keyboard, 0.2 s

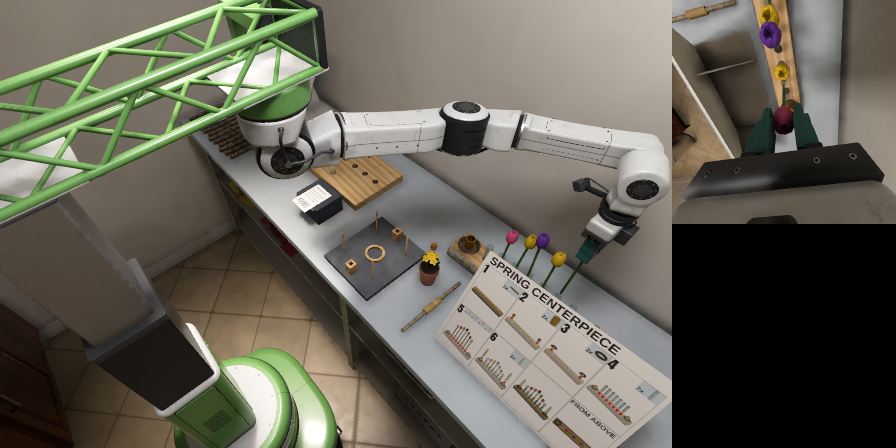R 502 757 528, -3 100 0, 79 2 61, 28. Base. Camera 1057, -6 76 65, 100 8 0

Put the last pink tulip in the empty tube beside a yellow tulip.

> a1 f7 w1 x3
